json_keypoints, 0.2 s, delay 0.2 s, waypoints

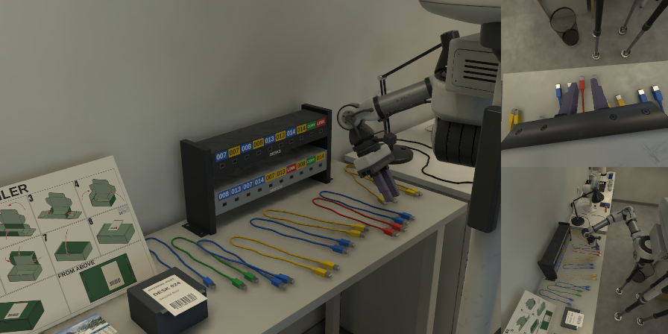R 534 -218 863, -54 -9 -84, -16 99 0, 24. Camera -183 848 1457, 71 -60 -38, -65 -76 -3
{"arm": {"points": [598.8, -208.2, 963.2, 537.2, -240.3, 862.9, 530.2, -196.7, 863.0]}}

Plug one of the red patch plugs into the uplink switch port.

{"arm": {"points": [599.4, -208.1, 931.0, 533.7, -234.4, 831.6, 531.1, -190.3, 831.5]}}
